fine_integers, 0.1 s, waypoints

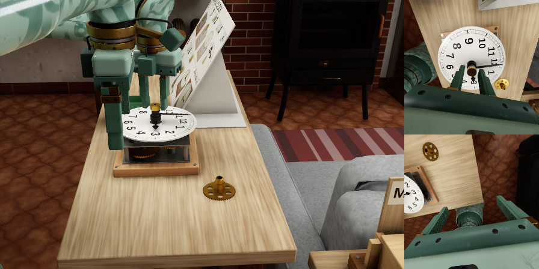R 456 -133 1002, 0 0 -100, 0 -100 0, 110. L 499 152 911, 1 1 -100, 95 -33 0, 31. Base. Camera 534 -768 1304, 7 89 -46, 100 -7 1
45593,-13314,100164,31414,-2,-24,11000,49924,15198,91098,-25552,-18200,-148,3074,0,0,0

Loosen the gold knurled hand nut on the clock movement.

45588,-13331,100128,31414,-1,-16,11000,49907,15270,91073,-25400,-18425,-138,0,-17,15,-2
